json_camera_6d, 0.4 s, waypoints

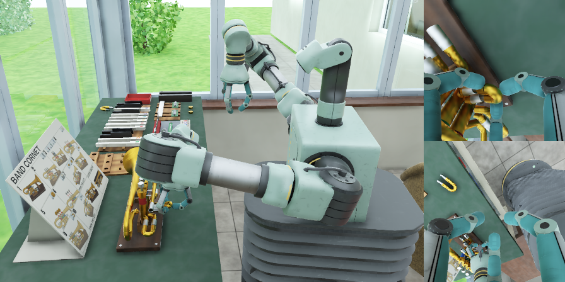R 74 -114 1225, 0 91 42, 53 36 -77, 31, tips 0 -24 147, 21 12 147, -20 12 147. L -134 209 1118, -21 89 40, 97 17 15, 26, tips 0 16 127, 22 -9 130, -21 -9 130. Base. Camera 735, 0 -90 -43
{"right": {"position": [0.074, -0.114, 1.225], "rotation": [0.847, -0.222, 0.483, 0.532, 0.360, -0.766], "gripper": 0.031, "thumb": [0.000, -0.024, 0.147], "index": [0.021, 0.012, 0.147], "middle": [-0.020, 0.012, 0.147]}, "left": {"position": [-0.134, 0.209, 1.118], "rotation": [-0.061, -0.426, 0.903, 0.975, 0.169, 0.146], "gripper": 0.026, "thumb": [0.000, 0.016, 0.127], "index": [0.022, -0.009, 0.130], "middle": [-0.021, -0.009, 0.130]}, "base": [0.000, 0.000, 0.000]}

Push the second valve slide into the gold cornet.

{"right": {"position": [0.075, -0.115, 1.225], "rotation": [0.847, -0.222, 0.483, 0.532, 0.360, -0.766], "gripper": 0.032, "thumb": [0.000, -0.025, 0.147], "index": [0.021, 0.012, 0.147], "middle": [-0.020, 0.012, 0.147]}, "left": {"position": [-0.129, 0.199, 1.115], "rotation": [-0.061, -0.423, 0.904, 0.847, 0.457, 0.271], "gripper": 0.000, "thumb": [0.000, 0.004, 0.123], "index": [-0.003, 0.001, 0.114], "middle": [0.005, 0.002, 0.114]}, "base": [0.000, 0.000, 0.000]}
